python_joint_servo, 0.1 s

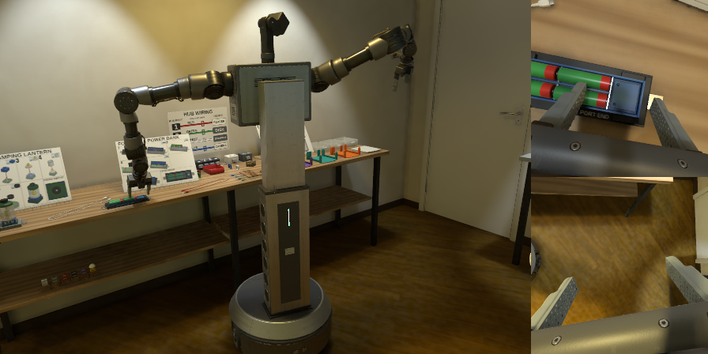R joints 56 139 -59 90 -69 33 -146, 103 -781 509, 41 -14 -90, 36 -88 30, 110. L joints 46 87 -126 96 19 -17 -80, 264 649 40, 47 15 -87, 24 -97 -4, 80. Torso joints 877. Base. Camera -1634 553 623, 92 -28 -28, -31 -95 -4
right.servo_j([0.982, 2.419, -1.038, 1.563, -1.203, 0.571, -2.542])
right.gripper.move(0.110)
left.servo_j([0.797, 1.517, -2.196, 1.677, 0.327, -0.297, -1.397])
left.gripper.move(0.080)
torso.move(0.877)
base.move(0.000, 0.000, 0.000)

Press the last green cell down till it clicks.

right.servo_j([0.980, 2.419, -1.038, 1.559, -1.204, 0.575, -2.546])
left.servo_j([0.821, 1.568, -2.169, 1.717, 0.269, -0.258, -1.401])
